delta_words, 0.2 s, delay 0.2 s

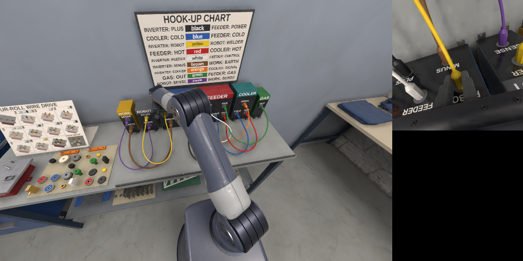R -202 561 643, -7 93 37, -99 0 -17, 18. Base. Head -8 48. Camera 718, 0 74 67, 100 0 0

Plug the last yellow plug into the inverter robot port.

R near 1 tipaway 0 open 15 B500500500
